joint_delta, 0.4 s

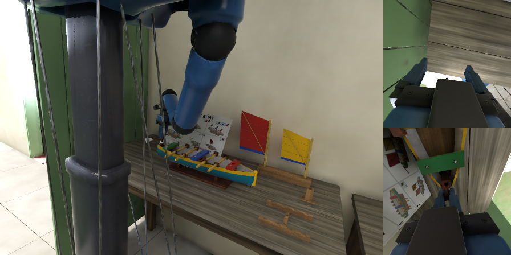R joints -48 32 75 6 -99 139, 444 222 158, 1 17 -99, -100 0 -1, 15. L joints 57 0 124 9 -113 -52, 304 501 173, 22 7 -97, 1 -100 -7, 94. Torso joints 764. Base. Camera -476 -492 529, 84 48 -26, 52 -85 7

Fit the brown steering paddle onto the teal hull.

R502497480505523501485 L500500500500500500500 B500500500
